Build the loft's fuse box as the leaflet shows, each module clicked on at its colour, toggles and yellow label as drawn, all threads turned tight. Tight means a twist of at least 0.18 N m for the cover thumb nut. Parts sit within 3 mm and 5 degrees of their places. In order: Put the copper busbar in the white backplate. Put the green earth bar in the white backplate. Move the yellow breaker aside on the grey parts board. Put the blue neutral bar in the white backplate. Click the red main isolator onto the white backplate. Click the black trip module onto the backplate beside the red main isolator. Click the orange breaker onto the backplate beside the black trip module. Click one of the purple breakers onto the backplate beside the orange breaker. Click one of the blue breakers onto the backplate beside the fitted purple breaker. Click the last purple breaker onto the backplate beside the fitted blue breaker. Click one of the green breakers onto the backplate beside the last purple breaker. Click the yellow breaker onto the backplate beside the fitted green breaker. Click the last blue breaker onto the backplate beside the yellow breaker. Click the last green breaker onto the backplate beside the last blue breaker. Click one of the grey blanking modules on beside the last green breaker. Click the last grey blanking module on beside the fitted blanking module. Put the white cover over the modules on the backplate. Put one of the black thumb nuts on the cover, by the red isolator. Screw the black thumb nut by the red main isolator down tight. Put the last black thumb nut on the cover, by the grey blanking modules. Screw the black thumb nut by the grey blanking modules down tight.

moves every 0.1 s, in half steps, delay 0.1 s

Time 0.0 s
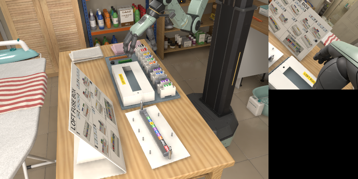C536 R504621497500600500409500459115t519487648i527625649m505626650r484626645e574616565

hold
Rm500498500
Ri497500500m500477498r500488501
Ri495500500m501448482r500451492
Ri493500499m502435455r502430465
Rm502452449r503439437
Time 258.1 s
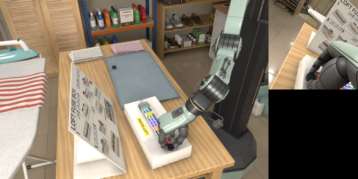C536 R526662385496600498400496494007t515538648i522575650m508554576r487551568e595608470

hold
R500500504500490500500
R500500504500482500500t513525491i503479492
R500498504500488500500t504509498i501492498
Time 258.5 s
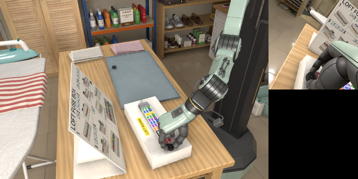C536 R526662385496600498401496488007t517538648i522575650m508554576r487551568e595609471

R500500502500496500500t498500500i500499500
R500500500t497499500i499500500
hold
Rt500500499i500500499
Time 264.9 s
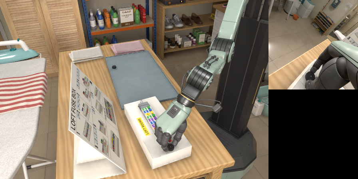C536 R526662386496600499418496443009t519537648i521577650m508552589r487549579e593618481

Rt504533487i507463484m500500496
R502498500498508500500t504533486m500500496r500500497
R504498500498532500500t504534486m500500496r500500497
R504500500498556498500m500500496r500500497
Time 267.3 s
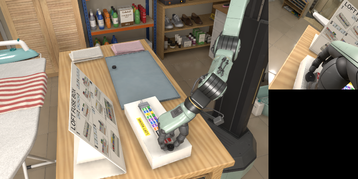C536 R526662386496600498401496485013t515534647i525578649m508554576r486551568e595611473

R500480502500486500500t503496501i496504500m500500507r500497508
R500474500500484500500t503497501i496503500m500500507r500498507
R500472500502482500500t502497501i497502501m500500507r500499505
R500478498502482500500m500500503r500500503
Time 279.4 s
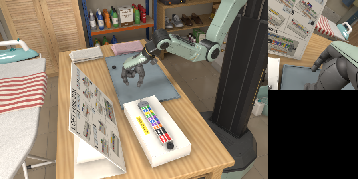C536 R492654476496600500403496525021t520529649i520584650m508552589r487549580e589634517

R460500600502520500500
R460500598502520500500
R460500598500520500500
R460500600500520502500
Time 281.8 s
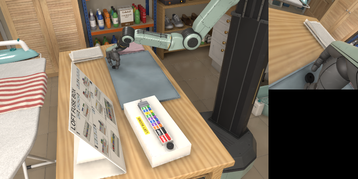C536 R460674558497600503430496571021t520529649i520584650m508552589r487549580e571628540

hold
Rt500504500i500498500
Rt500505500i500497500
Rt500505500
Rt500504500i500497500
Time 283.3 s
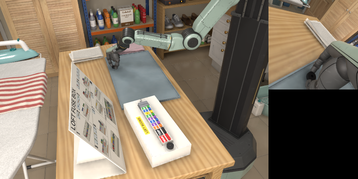C536 R460675557497600503430496571008t519538648i520578650m508552587r487549577e572628540

Rt501504499i501495499m500500496r500500497
Rt501503499i501496499m500500496r500500497
Rm500500496r500501497
R504488492500498500500i500496499r500501497
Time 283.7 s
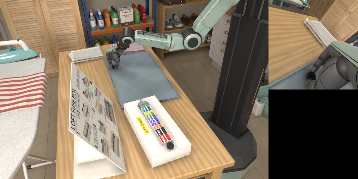C536 R460675557497600503430496571009t520538648i521578650m508552582r487549573e572628540

R509466480500492500500i500497499m500501498r500501498
R518458455500484500500
R529466429500474500500t500505499i500496499r500501499
R538476410500466498500t500506499i501494499m500500499
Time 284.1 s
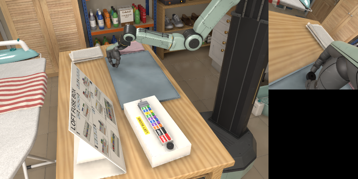C536 R462669552497600502426496567010t520537648i521579649m508553579r487550570e574630539

R540482406500462498500t500507499i501493499m500501498r500501498
R538486406500462498500t500508498i501491498
R538488406500464500500t501510498i501490498m500501498
R538488404500464500500t501511497i501489497r500501499
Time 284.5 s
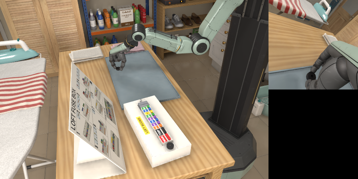C536 R470665532496600502411496545009t520538648i521578650m508554577r487551568e582634535

R540488404498464498500
R538486404498464498500t501512497i502489497
R538486404500462498500
R538486406500462498500
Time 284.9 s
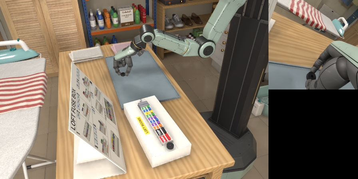C536 R478662511496600502402496519009t520538648i521578650m508554576r487552567e588637531

R538486406498464498500
R538486406498464500500
R538486406498462500500
R538486404498462498500
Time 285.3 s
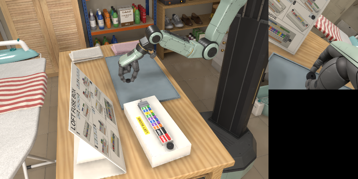C536 R487658491496600501401496491009t520538648i521578650m508554576r487552567e591638527

R538486404500464498500
R538486406500464500500
R538486406498464500500
R532488418498468498500
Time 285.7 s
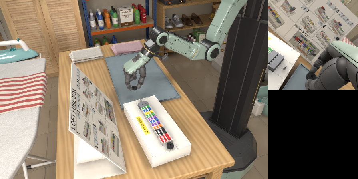C536 R495655470496600500407496464009t520538648i521578650m508554576r487552567e592637522

R523492439498476498500
R514494463498486500500
R505496484498494500500t501509498i501490498
Rt501508498i501492498m500500499
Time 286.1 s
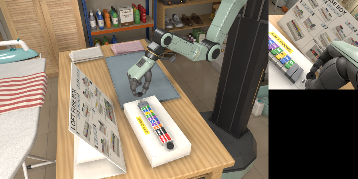C536 R500653456496600499415496447009t520538648i521578650m508554576r487552567e591636518

Rt501504499i500496499
Rm500499501r500499501
R502506502m500499502r500499502
R504514504m500499503
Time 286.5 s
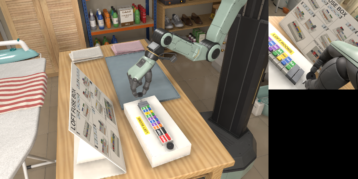C536 R500653455496600498416496447010t520538649i521578650m508554575r487552567e591635518

R502518504
R500516502
R500514502
R500512500
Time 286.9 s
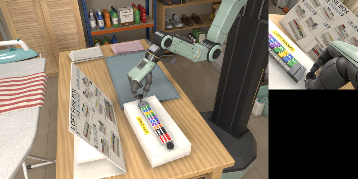C536 R501657456496600498415496447009t520538648i520579650m508553578r487551569e592636519

R500510500
R502510500
R502512500
R500512500
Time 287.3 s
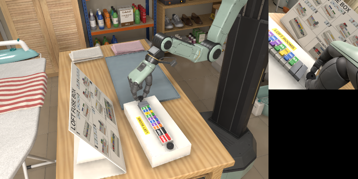C536 R501659456496600498415496447009t520538648i520579650m508553578r487551569e593637519

R498506500500508500500
R500502500500524500500
R500500500498534500500
R500500500498536500500
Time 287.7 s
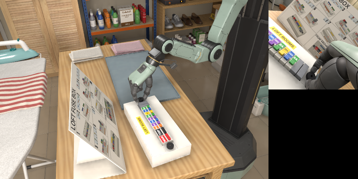C536 R501661456496600499411496454009t520537649i520578650m508553578r487551569e594637519

R500500500500536500500t500505499
R500500500500536500500
R498500500500528500500i501494499
Rt501506499
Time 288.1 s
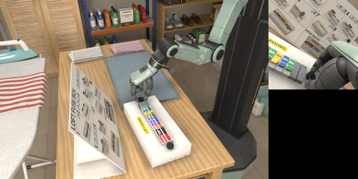C536 R501661456496600498402496480009t520537649i521578650m508553578r487551569e595637516

Rt501507498i501493498m500501499r500500499
R500500500t501508498m500501498
Rt501509498r500501498
R500500500500502500500t500504499i500497499m500500499r500501500
Rt500499500i500500501m500499501r500500501
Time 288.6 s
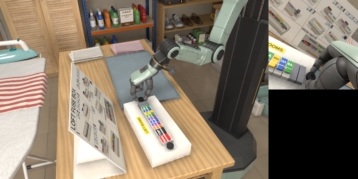C536 R501661456496600499401496485010t519537649i521577649m508554577r487551568e595636515

R500500502500494500500
R498500504500480500500t500499500i500501500
R496502504500472500500t500499500m500500501
R496502504502472500500i500501499
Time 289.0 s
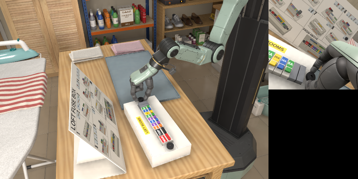C536 R501661456496600499402496479011t519536649i521579650m508553577r487551569e595637516

R494500510500478500500i500501500
R491498520i500500501
R483498519500498500500t500499500i500499500m500500501
R470500505t500498500i500499500m500500502r500498505
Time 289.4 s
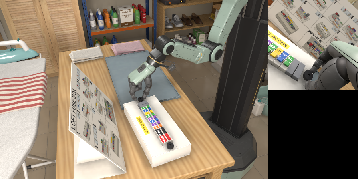C536 R500661458496600499407496465012t519535649i521580650m508553578r487551569e594637519

R477502489m500497505r500499506
R503504482m500499508r500499507
R519502475t501499500r500499505
R521502469
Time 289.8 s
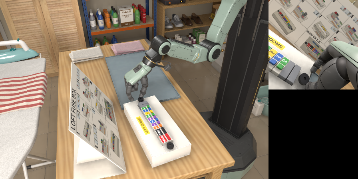C536 R496661458497600499407496465013t516533648i521579650m508551583r487550575e592636518

R527502475t507501500m500501502r500499502
R536500494t508504500m500501502
R531500515t505504500
R511500530t500501500i500501500
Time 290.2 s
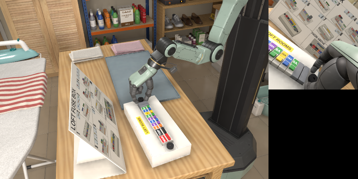C536 R502661454496600499407496464015t520532649i521579650m508552587r487549578e595637517

R500500536t498500500i500496499
R502498540i500492499
R487498525i500490499
R454498494i500490499
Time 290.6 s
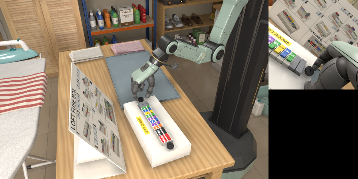C536 R503661461496600498407496464018t520533649i520586651m508553588r487549579e597639521

R451500474i500497499r500500501
R485504473i500501500m499500501
R515506475i500503500
R521500471
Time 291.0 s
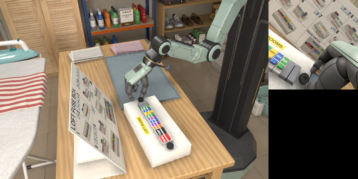C536 R496661458497600499407497465015t517531649i521577650m508553589r487548579e592636518

R525498475t506503500
R536500492
R531502515t504505499
R511500530t500501500
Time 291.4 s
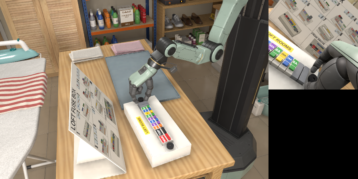C536 R502661454496600499407496464015t520532649i521579650m508553589r487549579e595637517

R500498538
R502498540t499499500i500492499
R485498523t499499500i500489499
R452498494i500489498
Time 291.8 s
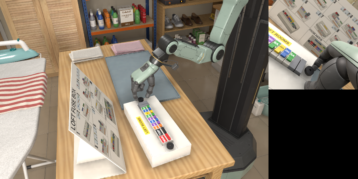C536 R503661460496600498407496464018t520533649i520587651m508553589r487549579e598639521

R451500474i500496499
R487504473i500501500
R515504475i500503501
R521500471t503502500
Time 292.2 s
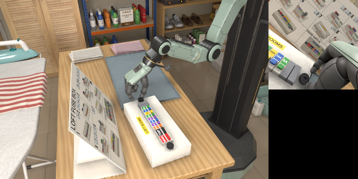C536 R496661458497600499407497465015t517531649i521577649m508553589r487549579e592636518

R527500477t506503500
R536500494t507505500
R531500515
R509500528t500501500
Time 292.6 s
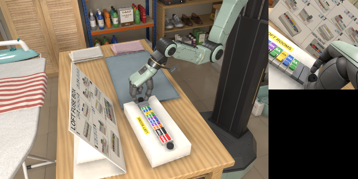C536 R502661454496600499407496464015t520532649i521579650m508553589r487549579e595637517

R500500536t499499500
R502498540i499493498
R487498525t499499500i500490498
R454498494i500489498
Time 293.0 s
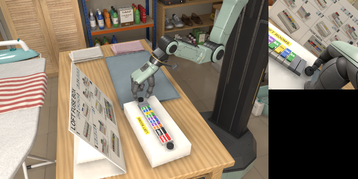C536 R503661460496600498407496464018t520533649i520586651m508553589r487549579e597639521

R451500474i500496499
R485504475i500501500
R515504475
R521500471
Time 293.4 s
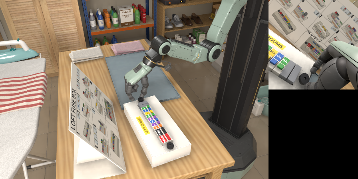C536 R496662458497600499407497465015t517531649i521577649m508553589r487549579e592636518

R525500477t505503500
R536500494t507505499
R531500513t505505499
R509500528t501501500
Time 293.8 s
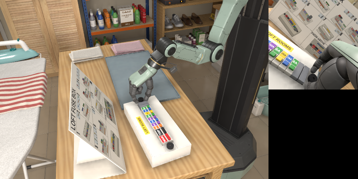C536 R502661454496600499407496464015t520532649i521579650m507553589r487549579e595637517

R500500538t499499501
R502498540t498499500i500493499
R487498525i500490499
R454498494i500490499
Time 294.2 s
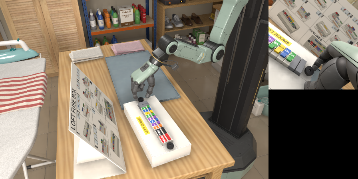C536 R503661461496600498407496465018t520533649i520586651m508553589r487549579e597639521

R451500474i500496499
R485504473i500501500
R511504483i500503500
R514500491
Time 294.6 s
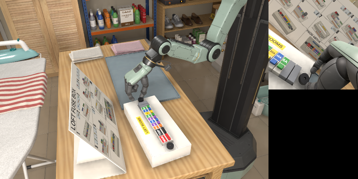C536 R496662458497600499407497465015t517531648i521577649m508553589r487549579e592636518

Rt505502500
hold
Rt505503500
Rt506503500
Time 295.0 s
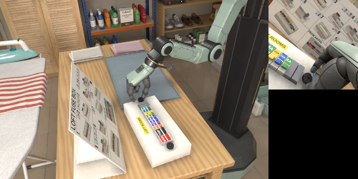C536 R497662457496600499407496464017t516531648i521579650m507553589r487549579e593636518

R504500490t506504500
R509500476t506505500
R519500477t507506500
R534500494
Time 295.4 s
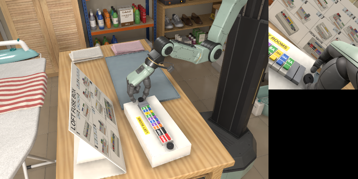C536 R498661455496600499407496464019t517528649i521579650m507553589r487549579e593636517

R533500515t504507499
R511500530t500501499
R498500536t497498500
R500498540t496497500i500492499
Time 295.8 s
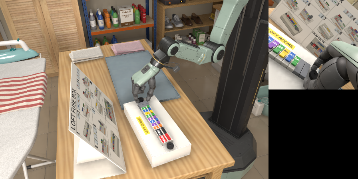C536 R503661456496600498407495464014t524536648i521586651m507553589r487549579e597638519

R487496525i500490499
R454496494t498498500i500490499
R451500474i500497499
R487506473i499501500
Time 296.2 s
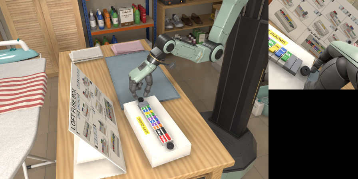C536 R498661461496600498407496464013t520533648i521578650m508553589r487549579e594637520

R515506475i500502500
R521500471
R527498475t506502500i500502500
R536500492t507505500
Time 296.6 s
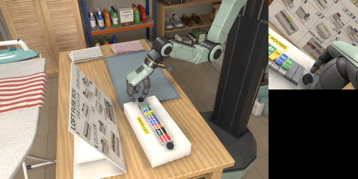C536 R498662456497600499407496464018t514529649i521578650m508553589r487549579e593636517

R531502515
R509500530t500501500
R500498538i500496500
R502498540i500492499
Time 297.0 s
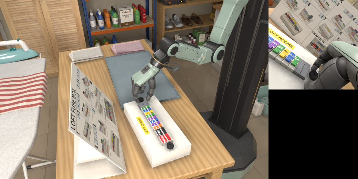C536 R503661456496600498407495464017t521534649i521586651m507553589r487549579e597638519

R487498523t499499500i500490499
R452498494i500489498
R451500474i500495499
R485504473i500501500
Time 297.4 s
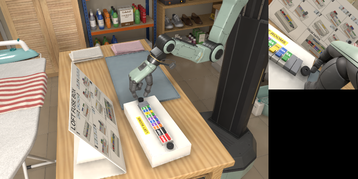C536 R499661461496600498407496464014t520533649i520578650m508553589r487549579e594637520

R515504475
R521500471t503502500
R527500477t506503500i500502500
R536500494t507505500
